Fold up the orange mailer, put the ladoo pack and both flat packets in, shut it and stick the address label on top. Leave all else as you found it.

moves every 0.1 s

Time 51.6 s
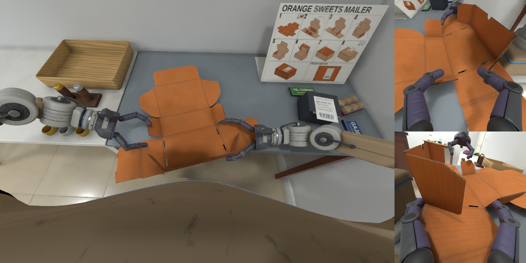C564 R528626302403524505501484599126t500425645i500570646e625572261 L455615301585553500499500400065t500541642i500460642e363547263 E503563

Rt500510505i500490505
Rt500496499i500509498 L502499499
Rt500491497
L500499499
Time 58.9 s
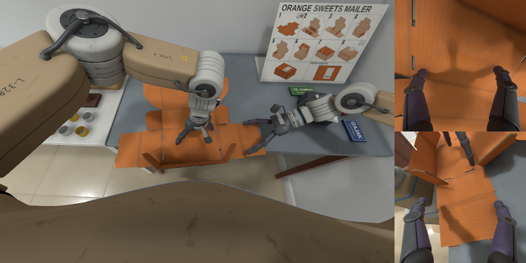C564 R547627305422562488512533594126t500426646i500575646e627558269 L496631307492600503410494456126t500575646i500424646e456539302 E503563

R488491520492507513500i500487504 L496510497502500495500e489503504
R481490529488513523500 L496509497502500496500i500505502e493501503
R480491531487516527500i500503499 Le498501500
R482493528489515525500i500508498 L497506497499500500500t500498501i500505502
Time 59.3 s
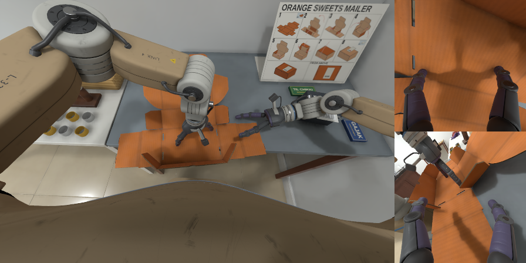C564 R540623317406533495514552584125t500426646i500568649e621566272 L496633307498600505410500456126t500576645i500424646e451539304 E503563

R488494517493510516500 Li500506502
R494497505 Li500506503
Ri500502499 Lt500497502i500507503
hold
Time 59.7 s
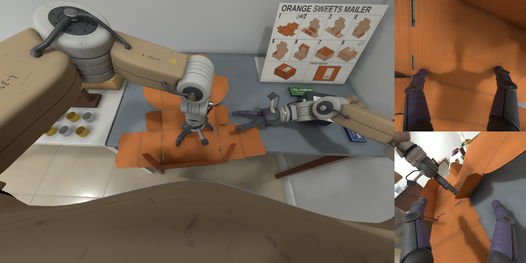C564 R538622320403524499514557581126t500426646i500573647e617571271 L496633307498600505410500456126t500576646i500424646e451539304 E503563

Li500508503
Lt500497501
R498499499 Li500509503
R497498500
Lt500496501
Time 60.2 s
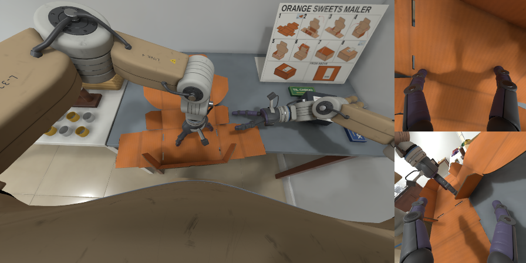C564 R537622320403524500514557581126t500426646i500574647e617571271 L496633307497600505410500456126t500576646i500424646e451539304 E503563

Li500510504
hold
Lt500496502i500511504
R499498502500496500500
R497495508500488500500 Lt500495502i500512504
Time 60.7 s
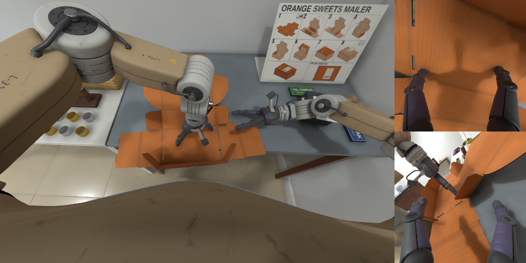C564 R537622321403524495510557581126t500426646i500574647e616570273 L496633307497600505410500456126t500576645i500424646e450539304 E503563

R492493511499487500500 Lt500495502
R484494507498492501500 Li500513504
R472497500498497501500 Lt500494503
R460499496498500501500 Li500513505
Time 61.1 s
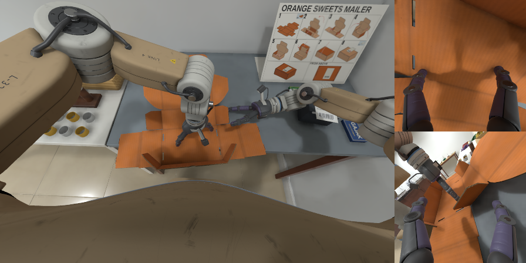C564 R529621323404522485501559581126t500426646i500574647e605568284 L496633307498600505410500456126t500576646i500424646e451539304 E503563

R457499494498500502500
R461497495499499502500 Lt500494502i500514505
R475493494501498501500 Lt500494502
R490490489502498501500 Li500515505
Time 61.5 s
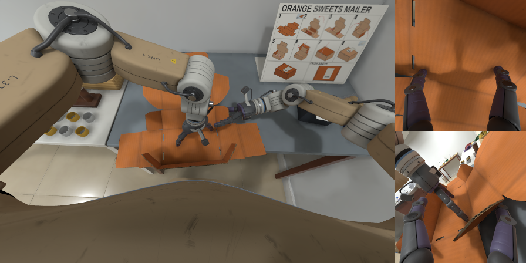C564 R515619321404520482497560580126t500426646i500575646e600572285 L496633307498600505410500456126t500575646i500424646e451539304 E503563

R498490488 Lt500493502
R500493493501499500500i500498501
Li500516505
Ri500497501
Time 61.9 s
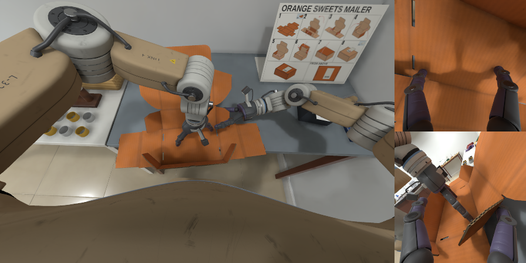C564 R516617319404520482497559581126t500426646i500576646e603572283 L496633307498600505410500456126t500576645i500424646e451539304 E503563

Ri500496502 Lt500492503
R498499492505500502500t500488493i500510494 Li500517505
R496500480513499505500t500474482i500526482e514506486
R496499474517497506500t500475481i500531477 Lt500491504
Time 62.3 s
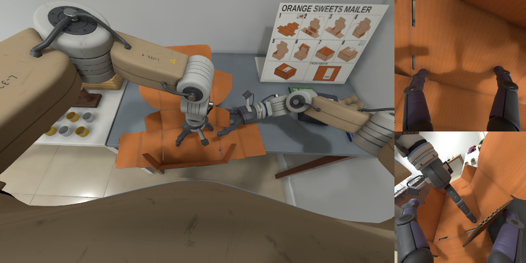C564 R515618314403517483493549587126t500407635i500593635e606573280 L496633307498600505410500456126t500576645i500425646e451539304 E503563

R498498476516495504500i500525479 Li500517506
R499497480512494501500t500495495i500515485 Li500518506
R499497483509494499500t500499499
R501497483508491499500i500501498 Lt500491503
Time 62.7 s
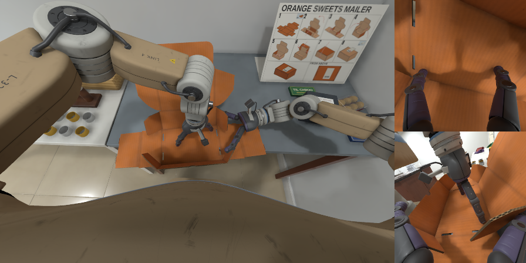C564 R515617306404519478485533593126t500398626i500613618e610573277 L496633307498600505410500456126t500576646i500425646e450539304 E503563

R504497484508486498500i500499500
R506500487511485499500i500497502 Li500519505
R506507490516487502500i500495504 Lt500490503
R504512493519490505500i500493505
